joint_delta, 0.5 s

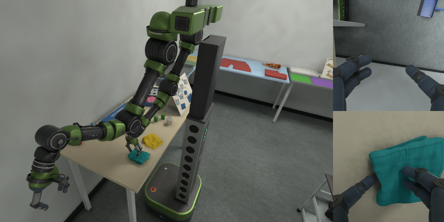R joints -76 28 35 -36 -61 -84, 242 266 28, -14 1 -99, -99 4 14, 45, tips 0 -32 145, 12 30 146, -12 30 146. L joints 79 34 84 -10 -79 -166, 182 845 371, 0 0 -100, -8 100 0, 55, tips 0 37 146, 12 -36 147, -12 -35 147. Torso joints 818. Base. Camera -309 1025 1014, 33 -76 -56, -90 -43 6

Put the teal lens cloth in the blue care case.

R500511473494513511495t500504500i500496500m500496500 L500500500500500500501t500501500i500500500m500500500 B500500500
